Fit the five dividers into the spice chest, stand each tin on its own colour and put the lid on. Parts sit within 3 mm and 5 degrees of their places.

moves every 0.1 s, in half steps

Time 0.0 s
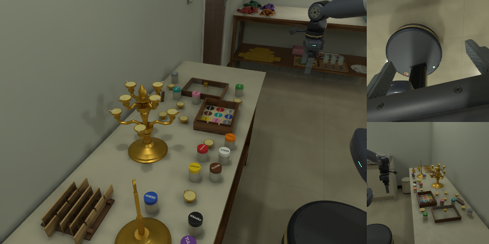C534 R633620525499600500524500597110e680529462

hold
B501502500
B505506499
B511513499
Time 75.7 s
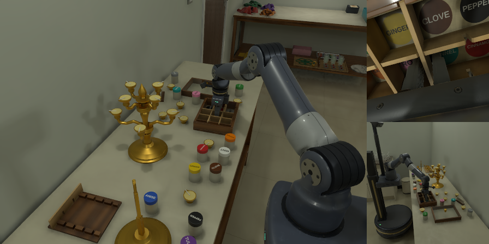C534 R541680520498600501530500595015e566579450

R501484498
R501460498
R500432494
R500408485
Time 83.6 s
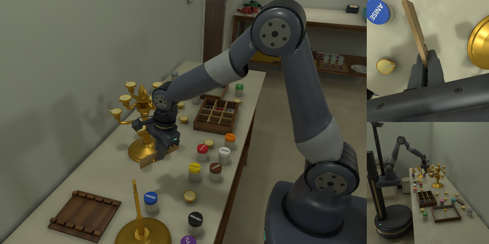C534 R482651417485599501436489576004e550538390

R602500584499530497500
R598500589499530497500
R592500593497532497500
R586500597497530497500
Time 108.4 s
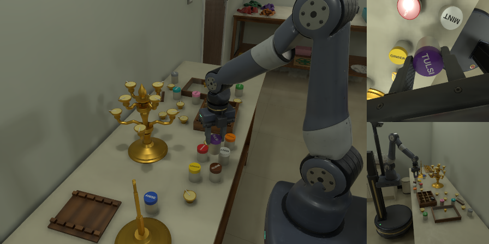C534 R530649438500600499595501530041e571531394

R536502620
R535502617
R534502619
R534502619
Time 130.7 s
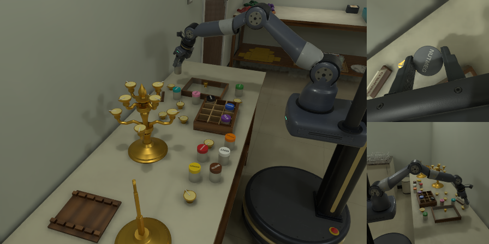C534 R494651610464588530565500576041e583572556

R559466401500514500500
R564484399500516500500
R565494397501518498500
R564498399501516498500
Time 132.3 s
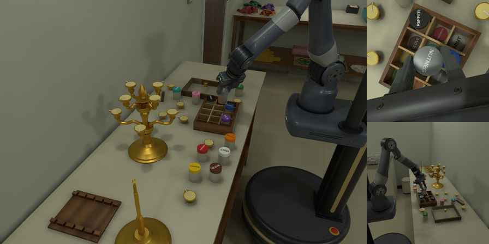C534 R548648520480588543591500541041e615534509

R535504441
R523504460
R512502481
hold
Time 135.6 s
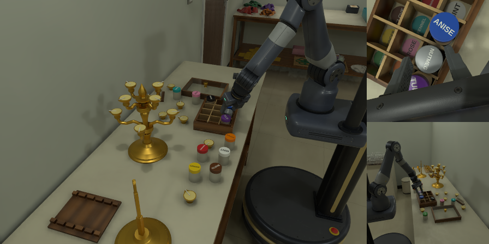C534 R552664510481589542591500540051e605541500

R497456449488466493500
R495468431483446489500
R495482427481434484500
R497494428482430480507
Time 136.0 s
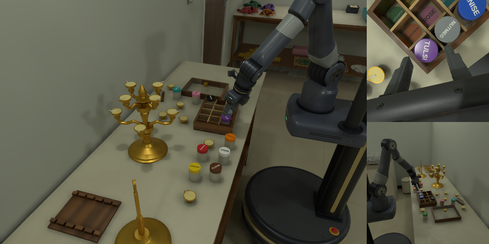C534 R551658497477594524572500570051e613536502

R498500430485432479500
R498502430486432477500
R500504431488430476500
R502506432493430475500
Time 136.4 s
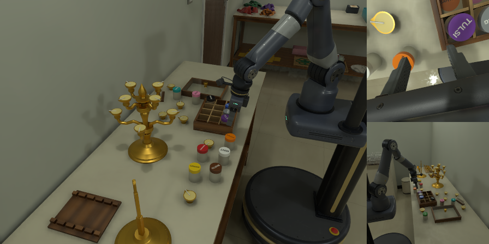C534 R550659480487599503522500598058e611537500

R503512434495432474500
R503518445498444478500
R502524464501466487500
R501520481500484496500
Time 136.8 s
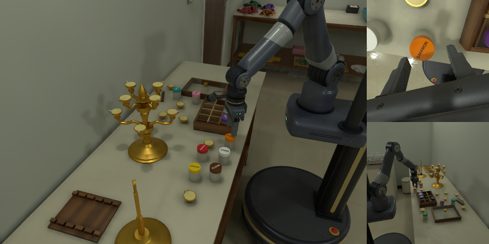C534 R550663469500600500487500599058e604543494

hold
hold
hold
R502500501
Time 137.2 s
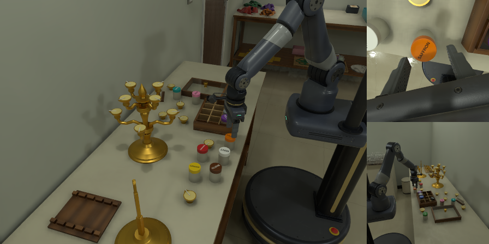C534 R550664469500600500486500599058e603544494

R499504497
R494508493
R492516493
R499528497
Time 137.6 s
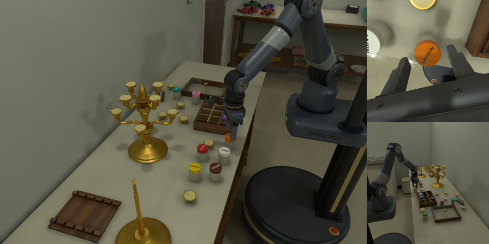C534 R549666467500600500486500599058e601546493

R502534501
R502530501
R502520501500500500476
hold
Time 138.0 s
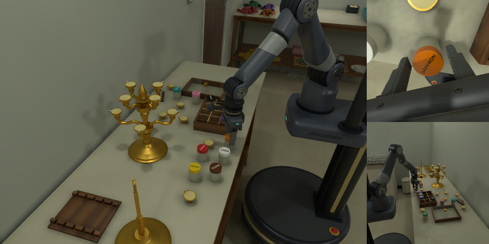C534 R549673467500600500486500599052e598549491

hold
hold
hold
hold
R501484503500500500492
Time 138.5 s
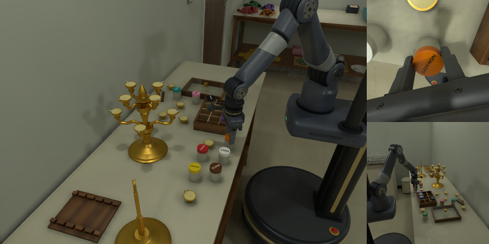C534 R549672467500600500486500599041e598549491

R501458503
R497426514
R489398532
R479404563
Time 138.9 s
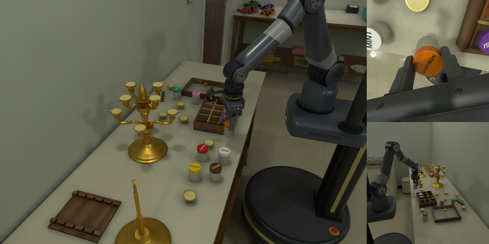C534 R547655472500600500486500599041e605542496

R468432595
R464466611
R462488612
R468502591
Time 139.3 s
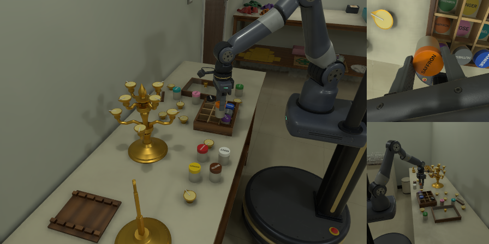C534 R539649495500600500486500599041e606539507

R478506566
R490504537
R498502516
hold
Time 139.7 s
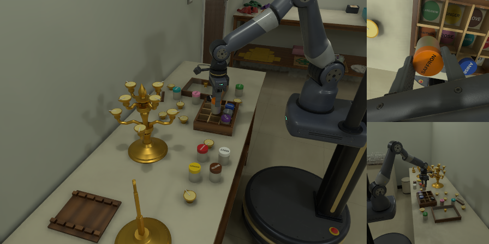C534 R537650502500600500486500599041e604540511

hold
R499518502
R497538503497502501500
R497552501
R500554500
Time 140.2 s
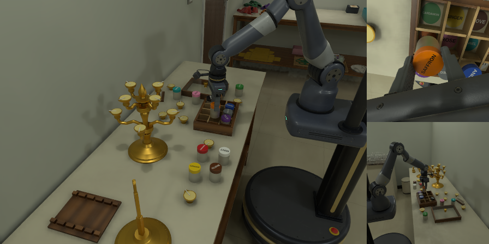C534 R536657502500600499487501599041e599543510

R500556500500500500500
R502552501
R502540501
R502524501
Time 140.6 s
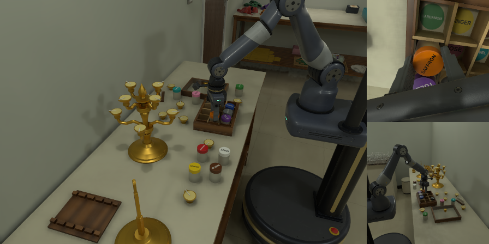C534 R536668502500600499487501599041e593548509

hold
hold
R502500501500500500510
hold
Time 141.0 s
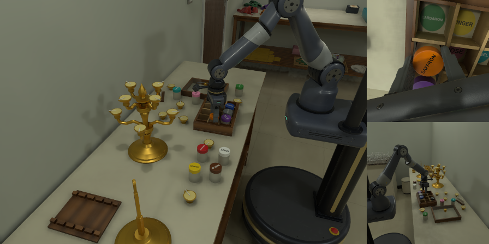C534 R536670502500600499487501599042e593548509

hold
hold
R503496503
R503476503
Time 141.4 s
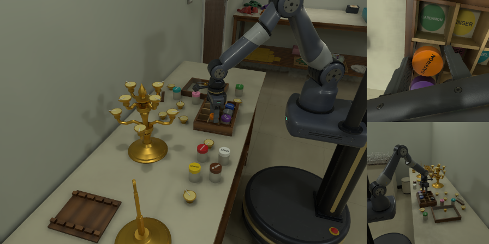C534 R536669502500600500487500599051e593548509

R503454497
R503436475
R505432450500496500500
R509454418500488500500
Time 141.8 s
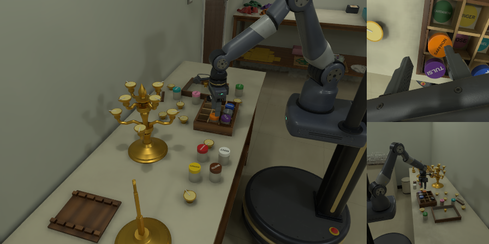C534 R536656494500600500485500599051e599543508

R511482392500482500507
R512496380500476500500
R511500382500476500500
R511504382500476500500
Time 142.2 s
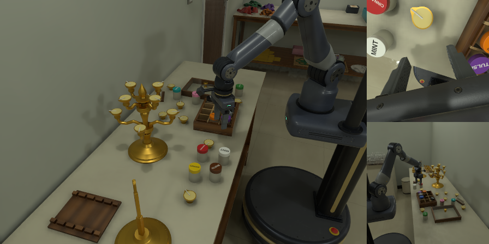C534 R538655471500600500470500595058e600545496

R511510388500476500500
R510520400498480499500
R509530419498484499500
R505534450497490501500
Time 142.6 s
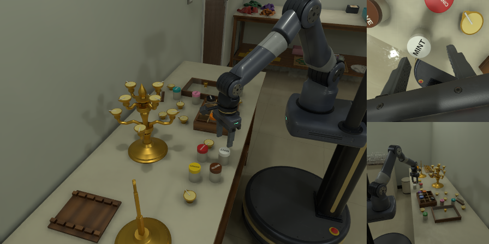C534 R540661448500600500455500589058e598551484

R503530477499496502500
R502516494
hold
R501500503
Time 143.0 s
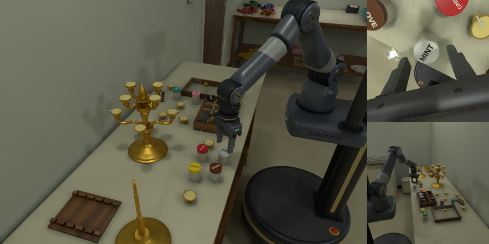C534 R540664446500600500454500589058e597554482

hold
hold
hold
R501514498
R501532496
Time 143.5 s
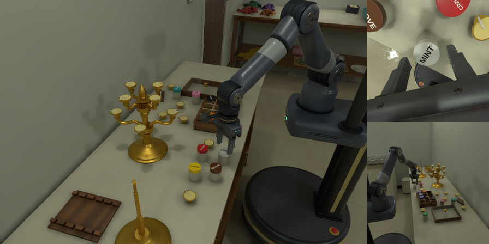C534 R540666446500600500454500589058e596554481

R501536496
R501530498498498499476
R502516501
R501506503500500500500
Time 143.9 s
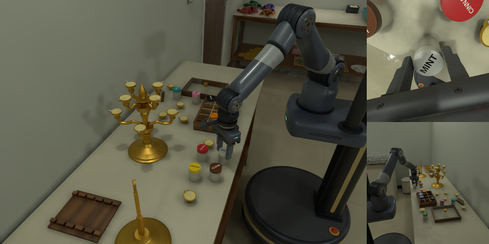C534 R540672445500600500454500589043e594558480

hold
hold
hold
R502494501500500500491
R501472503
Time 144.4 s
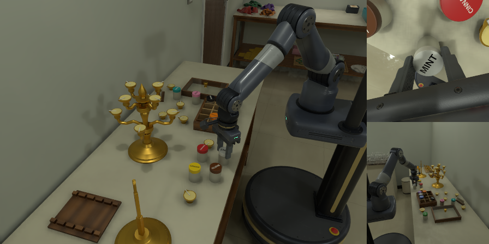C534 R540672445500600500454500589041e594558480

R503446508
R508420527
R513406553
R520418585
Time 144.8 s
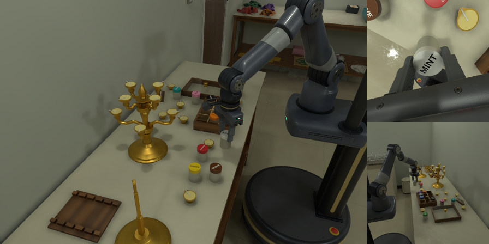C534 R542654453500600500454500589041e600548486

R524444607
R527470621
R528488623
R528496628
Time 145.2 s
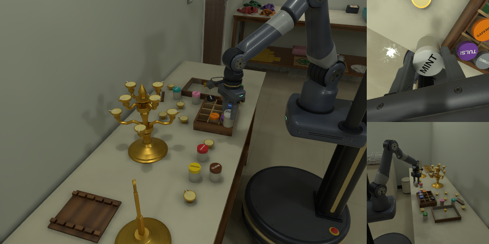C534 R548649479500600500454500589041e609538500

R526498627
R528498628
R528498628
R528500628
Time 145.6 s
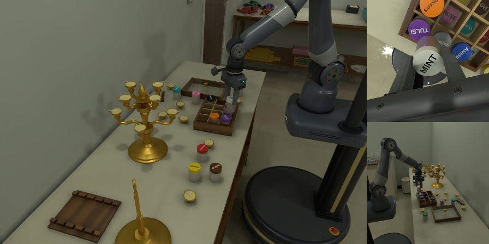C534 R554649507500600500454500589041e616534512

R525500624
R525502616
R522502601500500500500
R517504576
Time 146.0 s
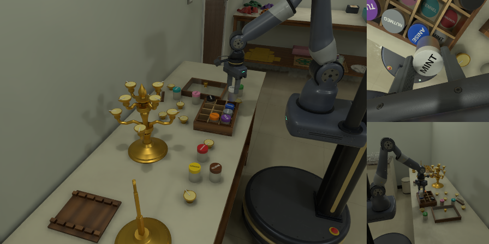C534 R558649528500600499454501589041e619532521

R510504549
R505504526
hold
hold
hold
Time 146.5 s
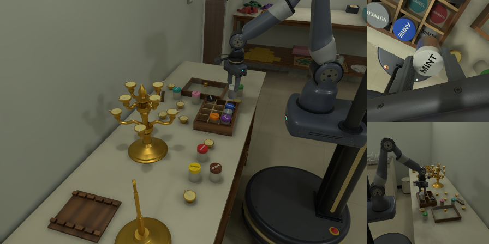C534 R560650534500600500454500589041e619532523

hold
R500518500
R499540497
R498550499
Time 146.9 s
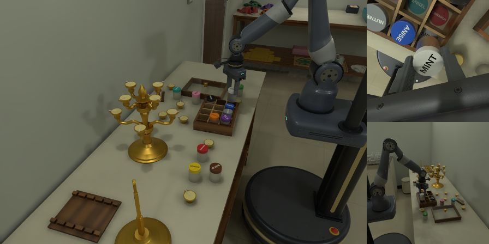C534 R559656534500600500454500589041e616534524

R500554500
R500556500
R500554500
R502540501
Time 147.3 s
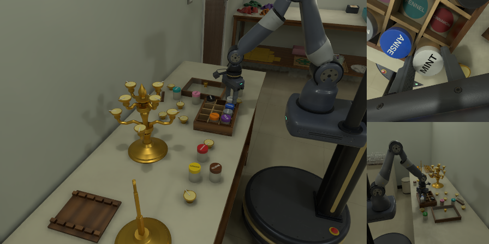C534 R559668534500600500454500589041e607538525

R502524501
R502510501
hold
hold
R502504501500500500510
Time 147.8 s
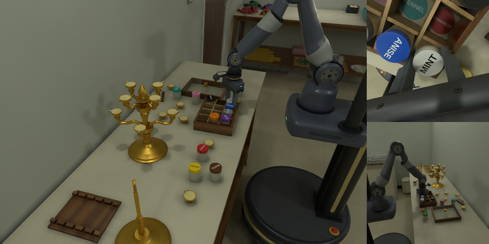C534 R559669534500600500454500589041e605540526

hold
hold
hold
R501486503
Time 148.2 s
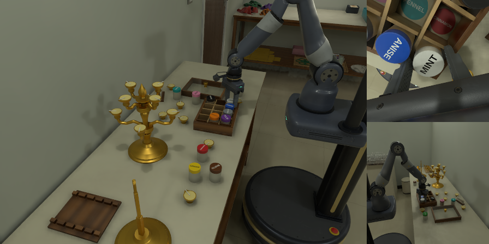C534 R559670534500600500454500589051e604540526

R501464503
R510450523
R525454562
R535468594
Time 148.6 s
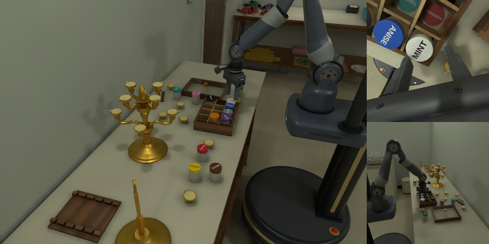C534 R562661540500600500454500589051e612536527

R542484610
R545496613500500500507
R546502616
R542508610
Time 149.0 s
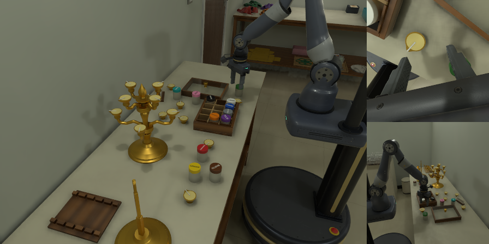C534 R570659561499600499454500589058e617535537

R536514598
R528520574
R518524546
R508520523
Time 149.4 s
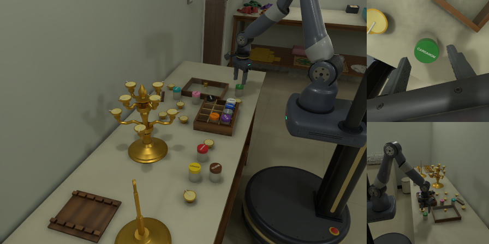C534 R577663580500600499454500589058e617538547

R503510508
hold
hold
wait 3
R501500498
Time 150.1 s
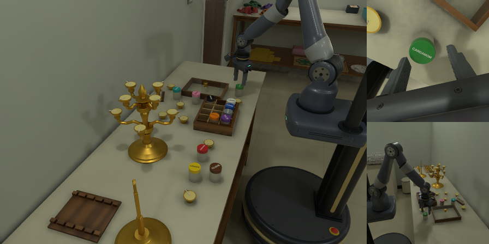C534 R577665581500600500454500589058e616539548

hold
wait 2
R501500492
R500504483
R501518487
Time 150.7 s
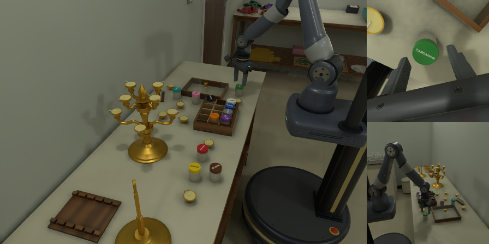C534 R577665580500600500454500589058e616539547

R501532496
R500532500
R500526500500500500476
R502514501
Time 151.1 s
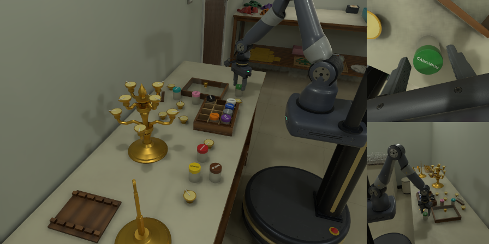C534 R577671579500600500454500589058e612542550

hold
hold
hold
hold
R501494498500500500492
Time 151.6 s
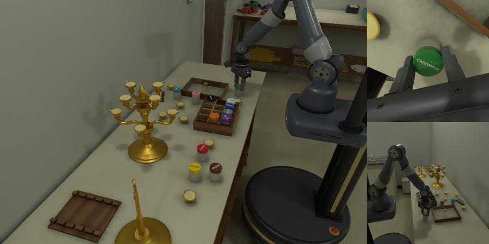C534 R577672579500600500454500589041e612542550

R501474498
R498448495
R487420480
R471404458
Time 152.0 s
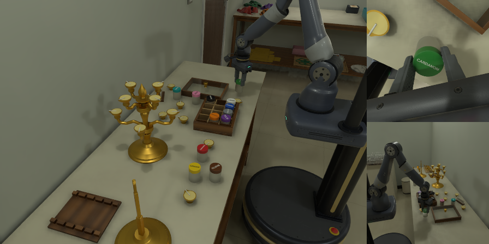C534 R576662577500600500454500589041e617537544

R452418431
R439446411
R430470401
R427486397
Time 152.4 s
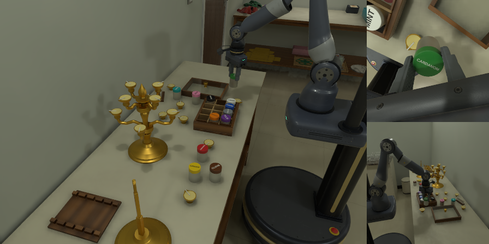C534 R563649559500600501454500589041e620533532

R427496397
R425500397
R424502394
R426502395
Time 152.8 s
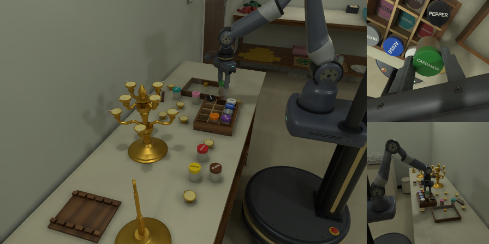C534 R547648537500600500454500589041e611536525

R426500395
R426500399
R434502407
R442504419
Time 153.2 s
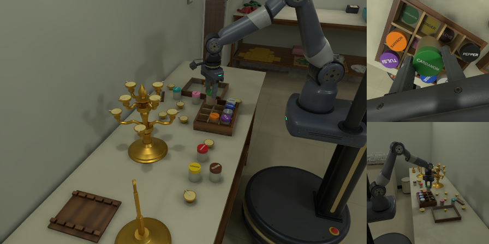C534 R531648515500600500454500589041e600542516

R457504440
R471504460
R486502481
hold
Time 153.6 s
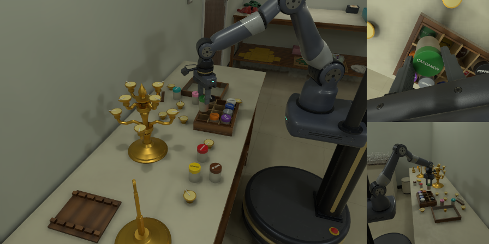C534 R523650505500600500454500589041e595546512

hold
hold
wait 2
R503498503
hold
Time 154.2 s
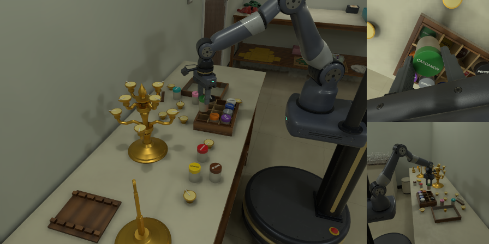C534 R523650505500600500454500589041e595546512

hold
hold
R502518501
R503540499
R503554499
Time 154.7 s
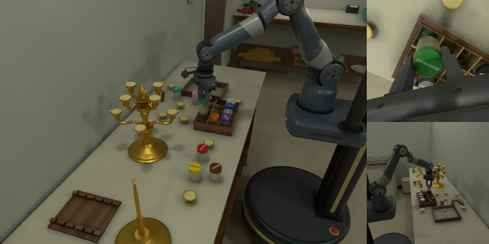C534 R524654505500600500454500589041e593548512

R502556501
R502554501
R502552501
R502540501
